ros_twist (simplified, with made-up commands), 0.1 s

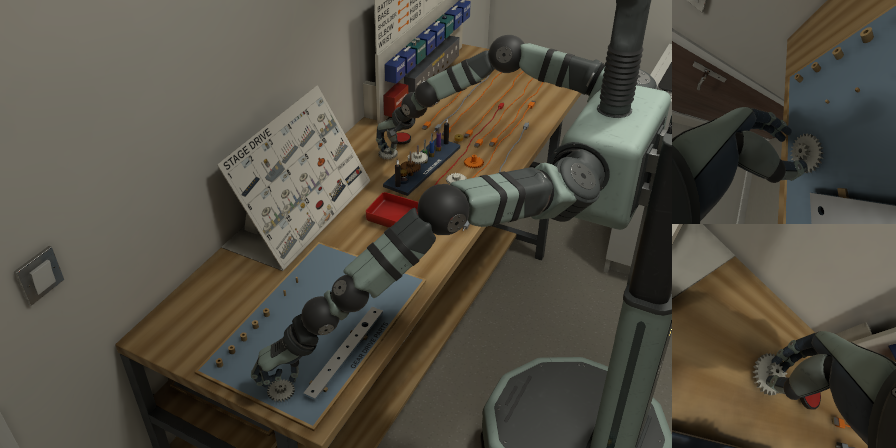R 686 -152 24, 0 0 -100, 95 -31 0, 13, tips 13 26 104, 21 51 105, 5 52 104, -8 36 47. L 450 710 47, 0 0 -100, -82 -57 0, 40, tips 12 -13 104, 20 -65 105, 5 -66 105, -9 -34 55. Base. Camera -241 1445 1203, 46 -64 -62, -84 -53 -7

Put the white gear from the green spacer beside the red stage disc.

right_twist: {linear: {x: -0.001, y: -0.001, z: -0.010}, angular: {x: 0.00, y: 0.00, z: 0.00}}
right_gripper: {position: 0.000}
right_thumb: {thumb_x: 0.000, thumb_y: 0.000, thumb_z: 0.000}
right_index: {index_x: 0.000, index_y: 0.000, index_z: 0.000}
right_middle: {middle_x: 0.000, middle_y: 0.000, middle_z: 0.000}
right_ring: {ring_x: 0.000, ring_y: 0.000, ring_z: 0.000}
left_twist: {linear: {x: 0.000, y: 0.000, z: 0.000}, angular: {x: 0.00, y: 0.00, z: 0.00}}
left_gripper: {position: 0.040}
left_thumb: {thumb_x: 0.000, thumb_y: 0.000, thumb_z: 0.000}
left_index: {index_x: 0.000, index_y: 0.000, index_z: 0.000}
left_middle: {middle_x: 0.000, middle_y: 0.000, middle_z: 0.000}
left_ring: {ring_x: 0.000, ring_y: 0.000, ring_z: 0.000}
cmd_vel: {linear: {x: 0.000, y: 0.000}, angular: {z: 0.00}}
